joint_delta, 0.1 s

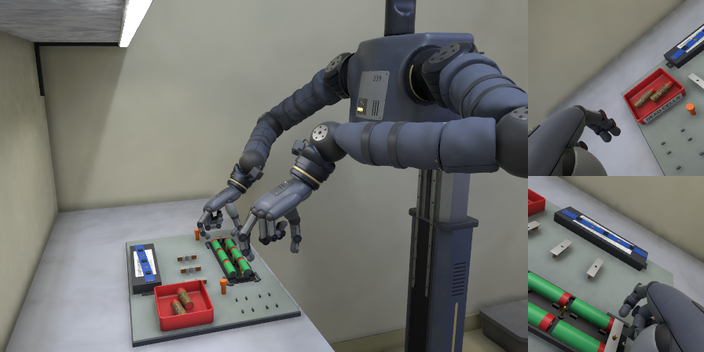R joints 41 52 -77 116 17 -58 81, 471 -171 35, 2 19 -98, 100 0 2, 36, tips 15 12 112, 15 82 114, 7 44 73, -10 40 64, -22 40 56. L joints 53 66 -72 130 34 -70 69, 462 224 154, 0 0 -100, -100 1 0, 72, tips 15 -4 124, 23 -90 125, 6 -90 125, -10 -40 66, -21 -39 59. Torso joints 793. Base. Camera 716 955 477, -30 -92 -23, -95 31 -1

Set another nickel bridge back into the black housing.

R526483509496533478482501t500500500i500500500m500500501r500500501l500500501 L500500500498501501499499t500500500i500499500m500500500r500500500l500500500 B500500500
